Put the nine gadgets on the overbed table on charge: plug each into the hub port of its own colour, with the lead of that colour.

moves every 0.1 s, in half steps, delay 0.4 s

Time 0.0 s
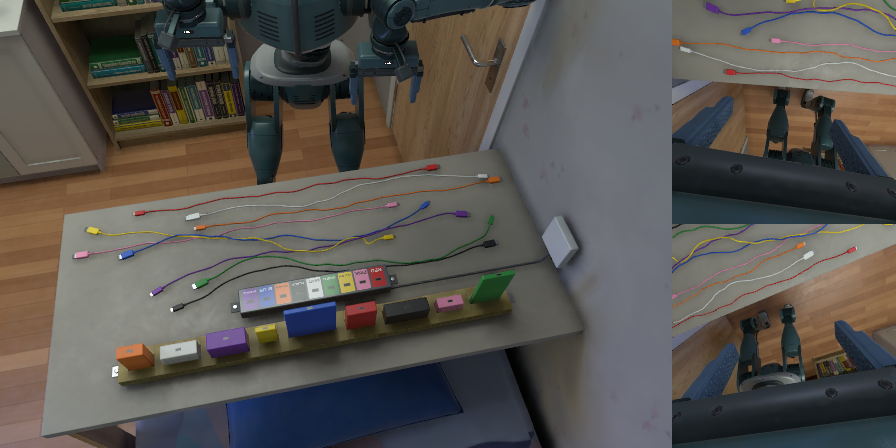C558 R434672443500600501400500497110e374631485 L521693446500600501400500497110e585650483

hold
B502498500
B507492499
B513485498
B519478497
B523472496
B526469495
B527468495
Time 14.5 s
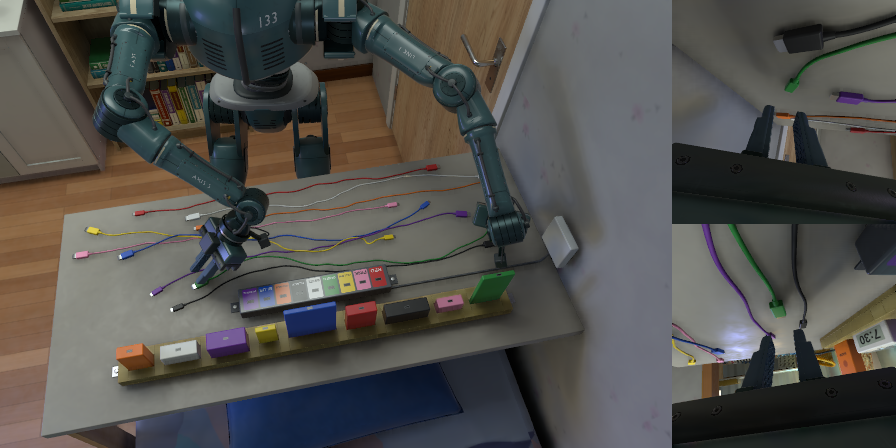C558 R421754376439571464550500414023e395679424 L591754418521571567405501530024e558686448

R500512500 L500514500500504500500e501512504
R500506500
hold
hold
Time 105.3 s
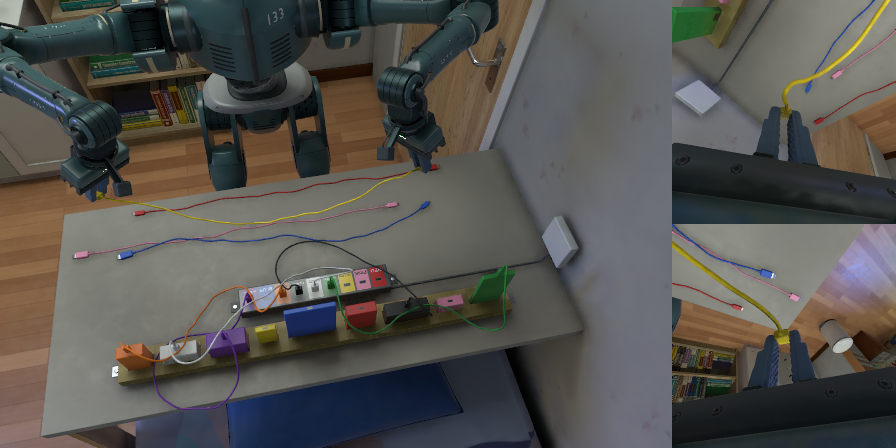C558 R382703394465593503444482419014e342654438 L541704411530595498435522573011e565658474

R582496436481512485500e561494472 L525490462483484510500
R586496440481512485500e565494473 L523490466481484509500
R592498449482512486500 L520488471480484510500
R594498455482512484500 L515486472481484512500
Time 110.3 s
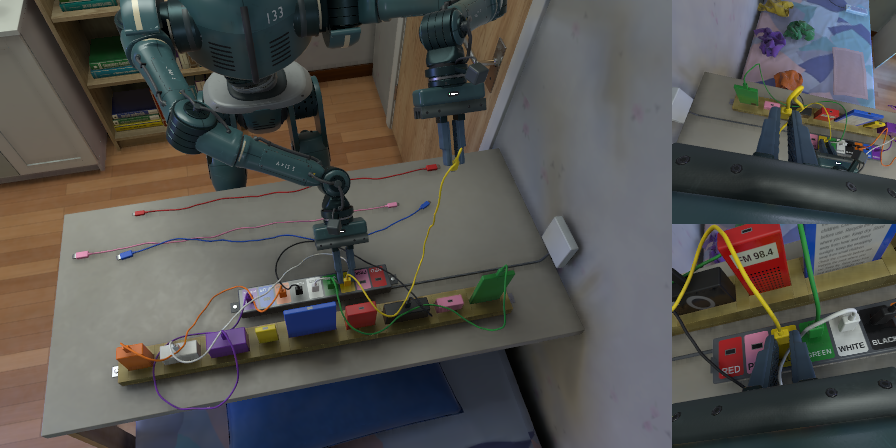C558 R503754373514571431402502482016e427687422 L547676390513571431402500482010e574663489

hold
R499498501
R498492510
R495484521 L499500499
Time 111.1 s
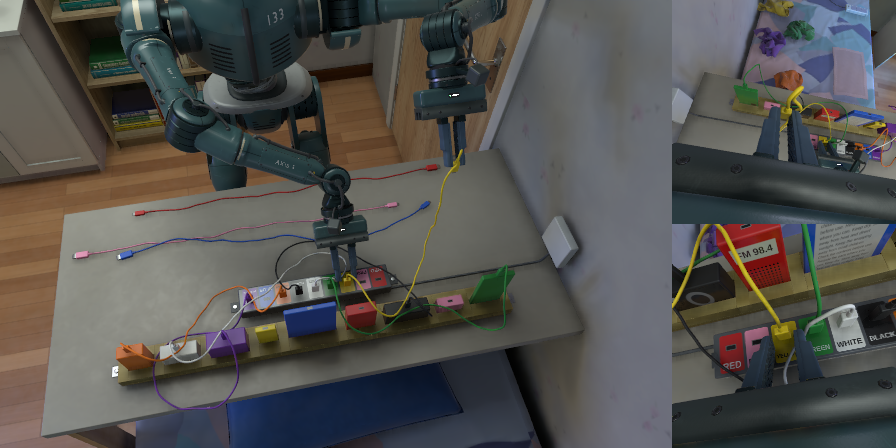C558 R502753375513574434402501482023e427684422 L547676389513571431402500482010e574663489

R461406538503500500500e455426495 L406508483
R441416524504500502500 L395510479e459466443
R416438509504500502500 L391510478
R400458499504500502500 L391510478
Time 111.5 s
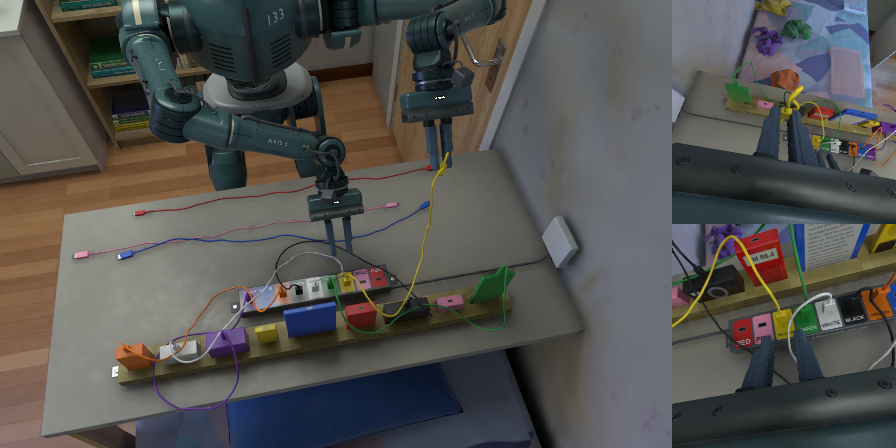C558 R499740386514574434402502482023e422676420 L539676388513571431402500482010e572662486

R388472493504500502500 L392512476
R386478490504500502500e387476500 L394514475
R384484489504500502500e389482509 L392516474
R386488487504502502500e387490516 L394518472
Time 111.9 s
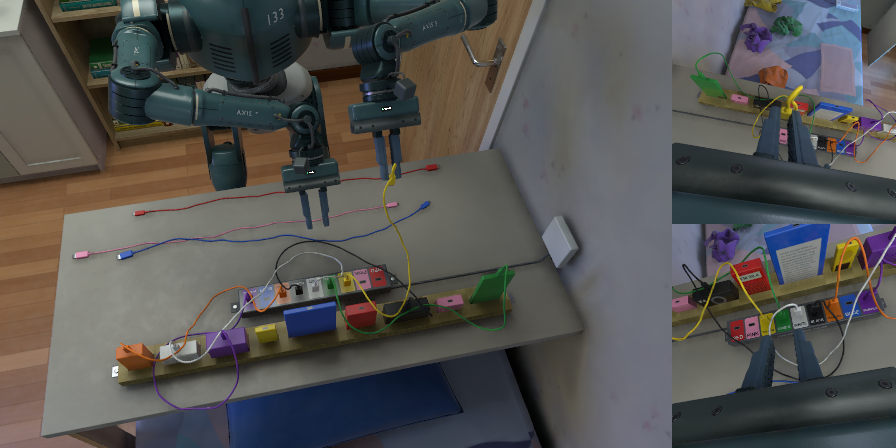C558 R485724390514575436402502481023e408662418 L517678383513571431402501482010e564655474

R386492487506502503500e388498523 L397524470
R386492487e388502531 L400528464e415496448
R387494486504500502500e388508540 L406536459e415506451
R386496485504500502500e390514548 L413544455e416518455
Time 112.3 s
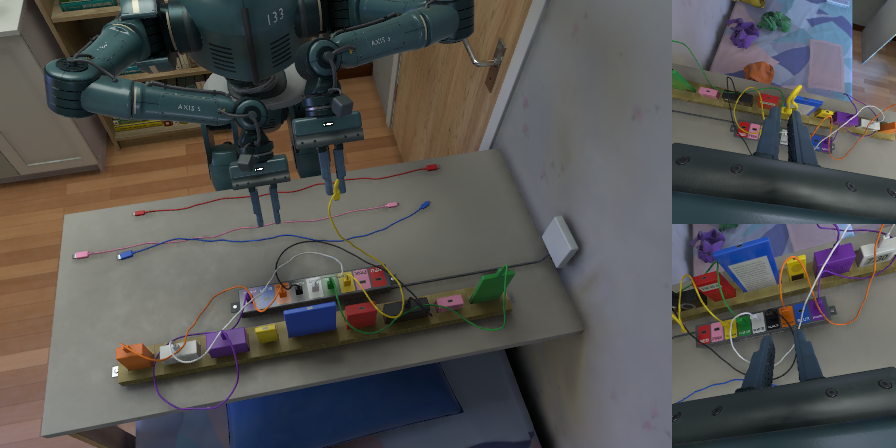C558 R460719388513577438402502481023e384657418 L494681378513571431402501482010e550652459

R386498485504500502500e397520556 L429560446e423532459
R389498485503500503500e404524560 L445568439
R399500487503500503500e421526558 L459578437
R414500489504500502500 L471584435
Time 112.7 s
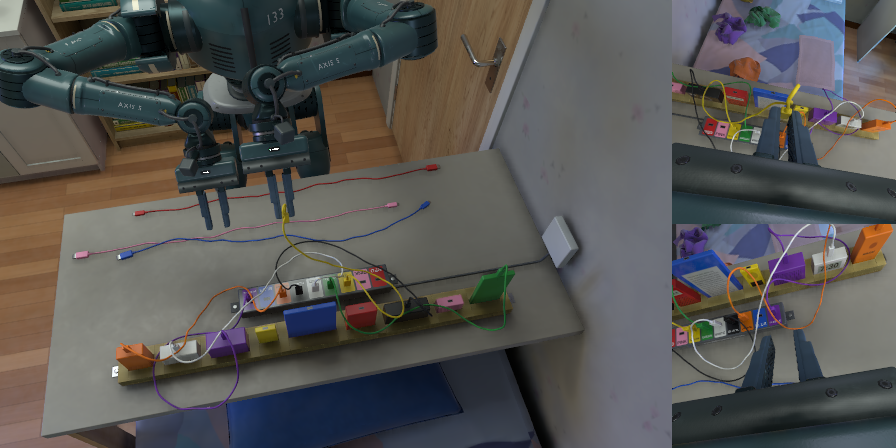C558 R435718385512579440402501481023e359657425 L472688369514571431402501482010e531651447

R438500491504500502500 L489588437500500500500
R462500494 L503590441
R485500498 L511592452
L510588467e483552494
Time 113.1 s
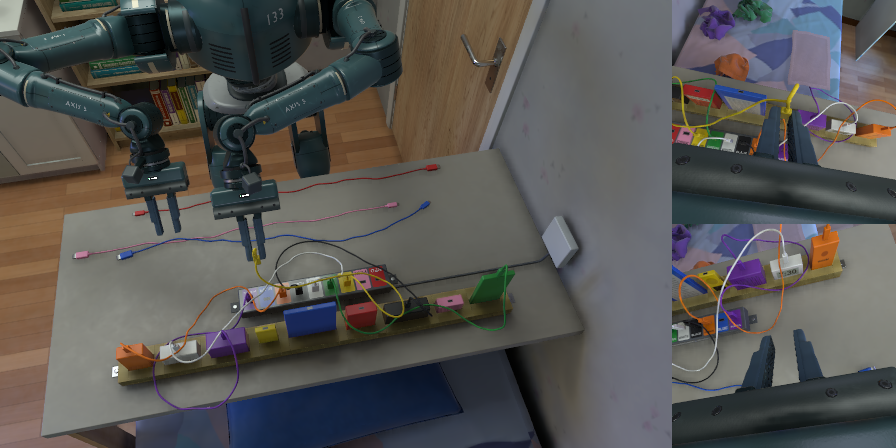C558 R413717382512581442402501481023e338662437 L461704356514571431402501482010e515659439

L509574481e487538495
L506558489
L503540497
L501524501
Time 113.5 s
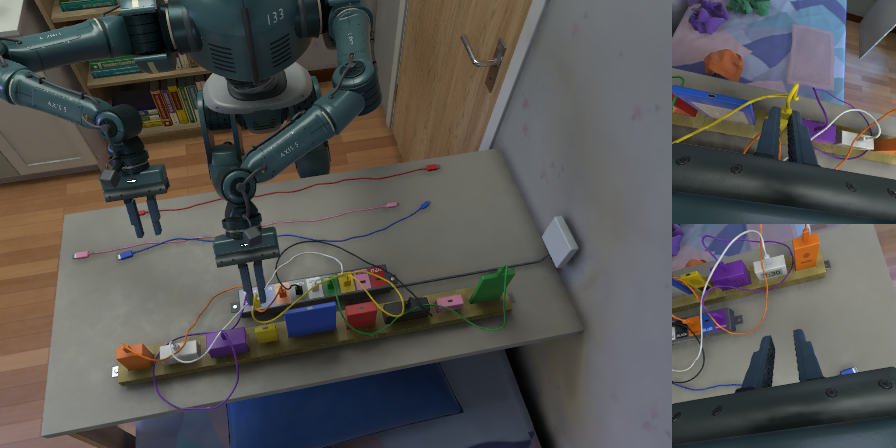C558 R405717381512581443402500481023e331666444 L460723345514571431402501482010e507673435

L503512500
L501504499
hold
hold
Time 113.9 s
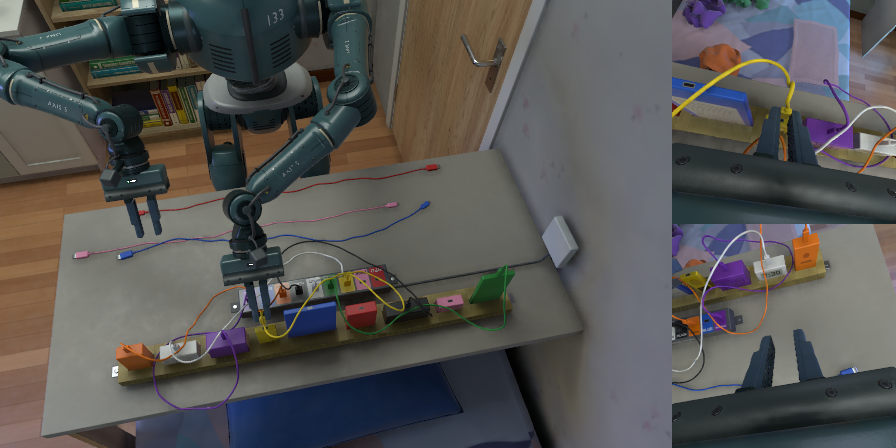C558 R406717381511581443402500481023e331666443 L461734343513571431402501482010e504680435

hold
hold
hold
hold
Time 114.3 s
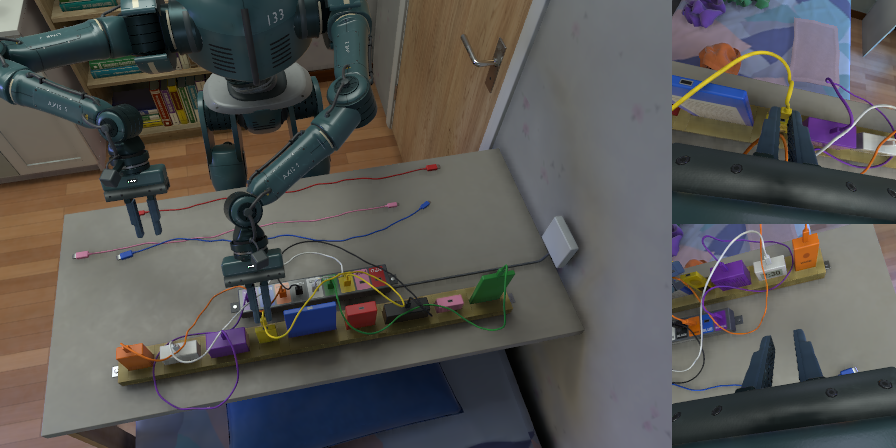C558 R406717381511581443402500481023e331666443 L461735343513571431402501482010e504681434

hold
hold
L500506500501500501500
L499512499
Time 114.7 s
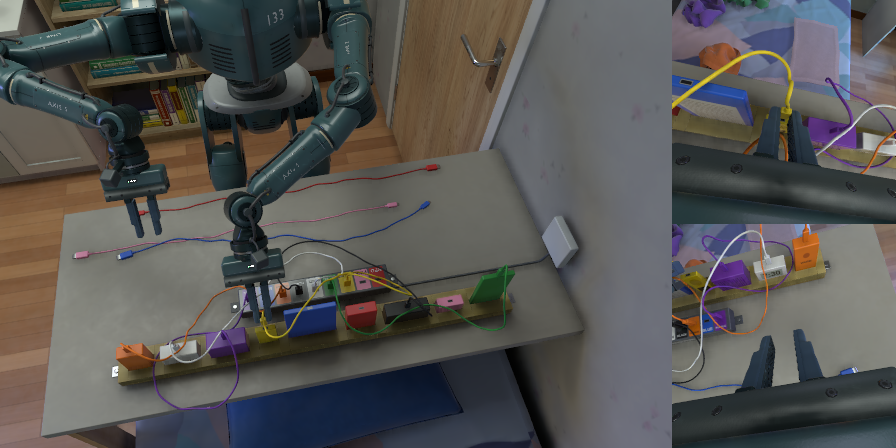C558 R406717381511581443402500481023e331666443 L461735343513571431402501482010e504681434

L499520499501500501500
L500526500503500500500
L501528501504500502500
L500528503506500503500
L500532503507498502500
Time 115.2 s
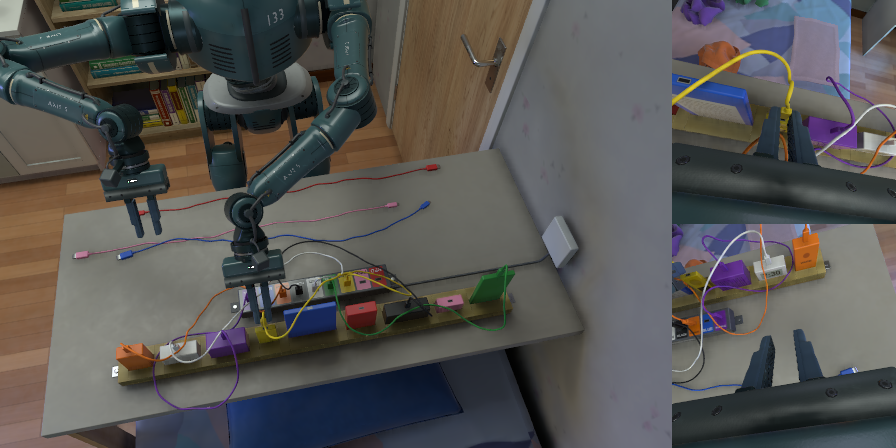C558 R406717381511581443402500481023e331666443 L461736343513572431402500482010e504682434

L498536504510498502500
L498540504
L498542504511500503500
L498544504
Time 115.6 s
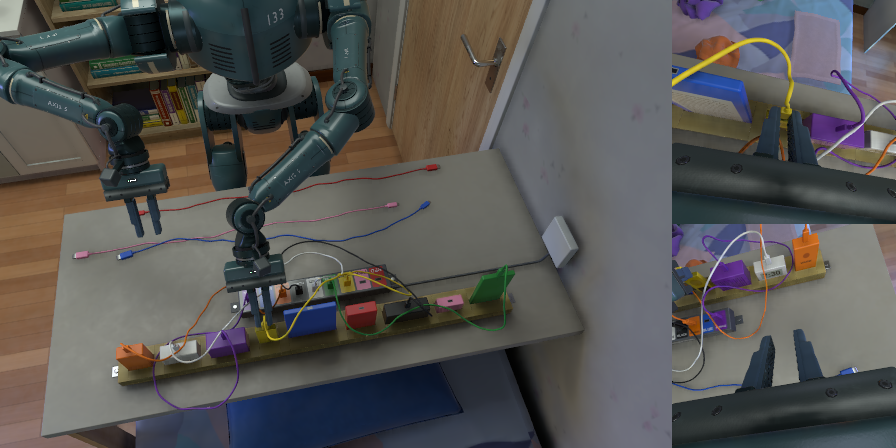C558 R406717381511581443402500481023e331666443 L461740343512573432402499482010e504685434

hold
hold
L500522503
L500504503513500502513e497488500
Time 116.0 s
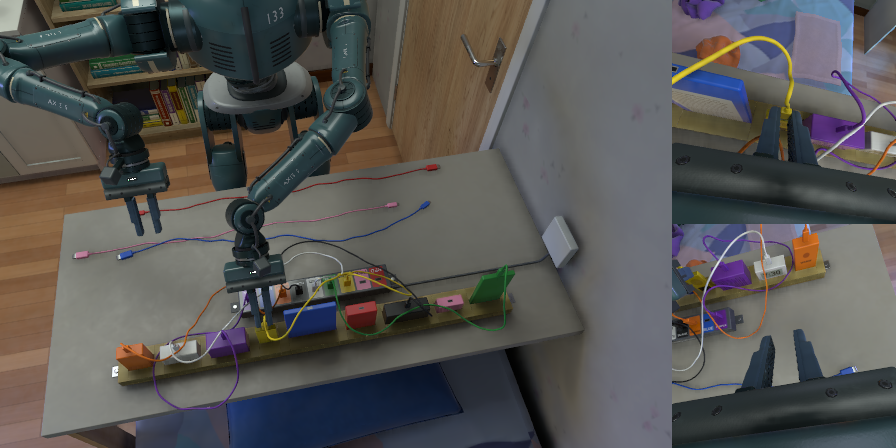C558 R406717382511581443402500481023e331666443 L461740343513573432402499481010e503686434

L499500501510500502500
hold
hold
hold
hold
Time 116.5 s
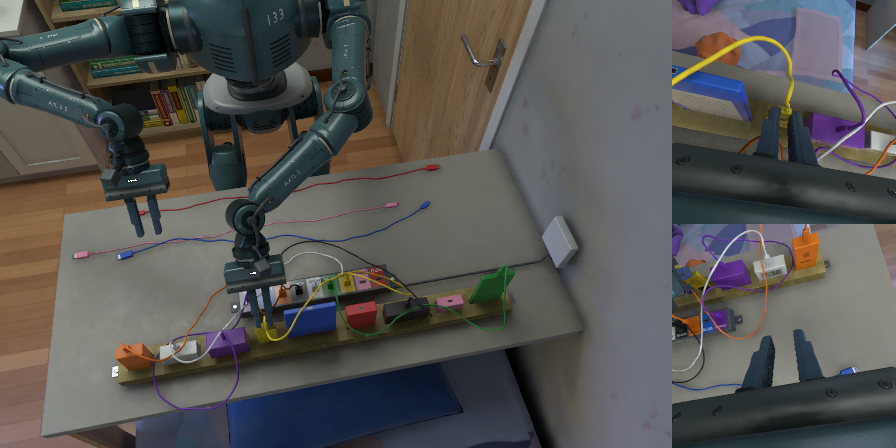C558 R406717381511581443402500481023e331666443 L461741343512575435402500481015e503685434

R500502500501500501500 L501498501
R496502501504494507500 L498492510
R491506502509486513500 L498486521
R484510506512480519500e504486499 L494470541
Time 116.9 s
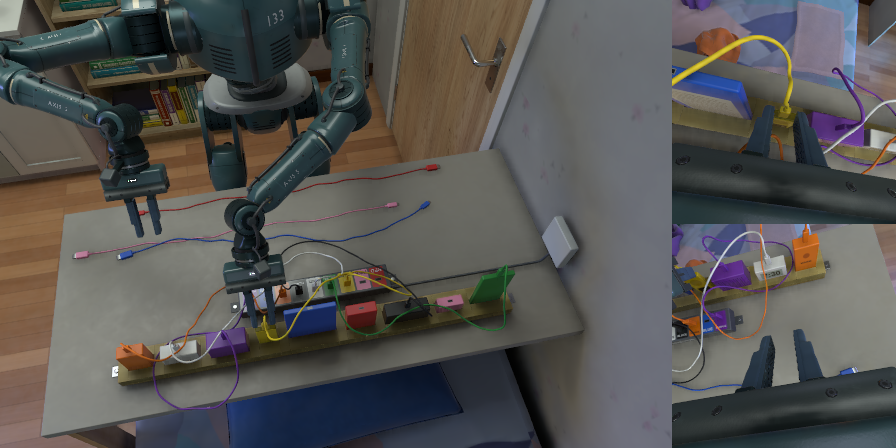C558 R406717381511581443402500481023e331666444 L461740343512576436402499481023e502684434

R478514509513476523500e503486500 L493454558
R474518513514474525500e500496500 L500434568509506498500
R470522514516474526500 L511428571517510495500
R470524514514474525500 L536442573524514491500
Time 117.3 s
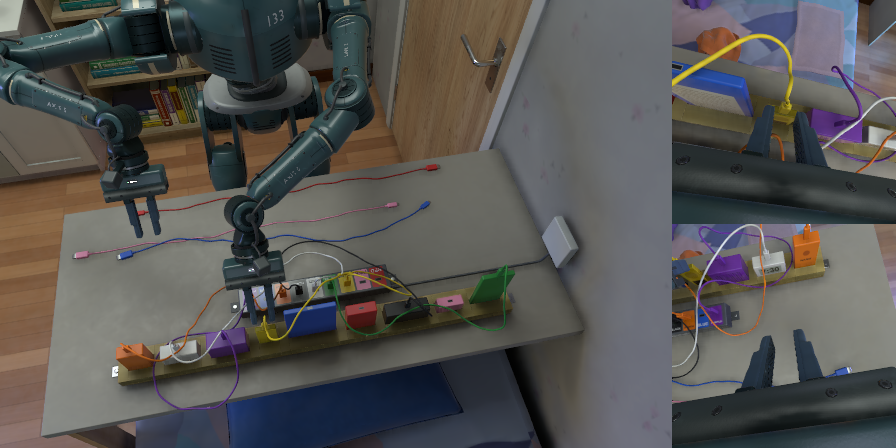C558 R405718381510584446403496476023e332666443 L461739345512576436402499481023e504682434

R470524514514474525500 L564466574530518489500
R471524513514474525500 L583486573535518488500
R473524511513474526500 L588496574535518488500
R471524513514474528500 L589506571533520489500
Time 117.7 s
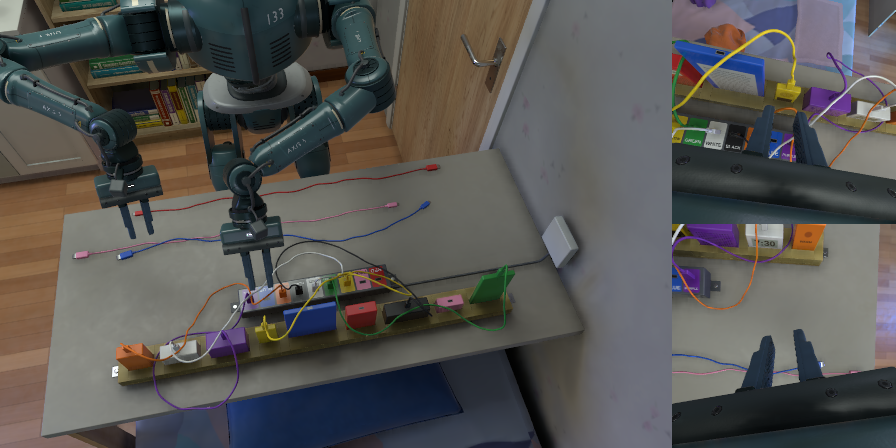C558 R399721383503590456411482457023e332664443 L461726359511579440401502485023e514671436

R471524513516474526500 L592508568533520489500e569494534
R474526513514474525500 L592512565535518488500e563496537
R474526513514474525500 L592514565535518488500e556500535
R474526513514474525500 L592516565535518488500e552500536
